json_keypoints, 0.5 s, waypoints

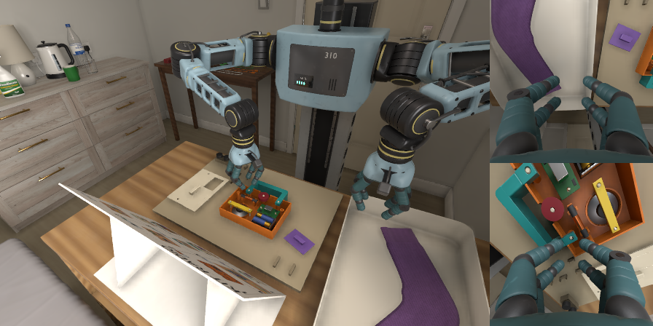R 427 -86 68, 0 1 -100, 86 -51 -1, 21, tips 18 -19 130, 19 19 131, -19 19 131, -19 -19 131. L 441 264 155, -3 0 -100, 0 -100 0, 32, tips 19 24 131, 19 -24 131, -19 -24 131, -19 24 131. Base. Camera 914 242 563, -67 -45 -59, -53 85 -4
{"right": {"points": [427.6, -86.7, 187.8, 409.5, -75.6, 67.9, 445.0, -96.6, 67.7], "thumb": [18.2, -18.7, 130.5], "index": [18.6, 18.8, 130.9], "middle": [-18.6, 18.6, 130.8], "ring": [-18.6, -18.9, 131.3]}, "left": {"points": [445.6, 263.5, 274.8, 441.4, 237.4, 154.8, 441.6, 289.6, 154.8], "thumb": [18.6, 24.1, 131.4], "index": [18.6, -24.4, 131.0], "middle": [-18.6, -24.4, 131.1], "ring": [-18.6, 24.4, 131.1]}, "base": [0.0, 0.0, 0.000]}

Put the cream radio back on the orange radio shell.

{"right": {"points": [498.1, -216.1, 187.2, 496.6, -195.4, 67.2, 499.6, -236.6, 67.2], "thumb": [18.1, -17.8, 130.4], "index": [18.6, 19.0, 130.8], "middle": [-18.6, 18.1, 130.8], "ring": [-18.6, -19.0, 131.3]}, "left": {"points": [445.5, 263.1, 274.9, 441.3, 236.9, 154.9, 441.5, 289.7, 155.0], "thumb": [18.6, 24.3, 131.4], "index": [18.6, -25.0, 131.4], "middle": [-18.6, -24.8, 131.2], "ring": [-18.6, 24.8, 131.2]}, "base": [-0.1, 0.1, 0.000]}
